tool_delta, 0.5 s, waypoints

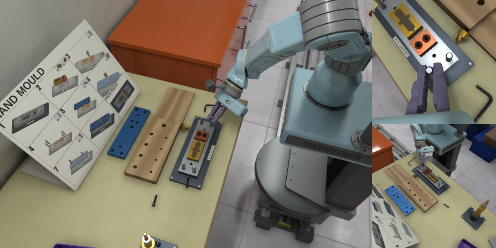R 78 717 593, -55 69 -47, -65 0 76, 8. Camera 1520, 0 79 62, 100 1 0

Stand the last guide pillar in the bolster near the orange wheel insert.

R491500509500500500492
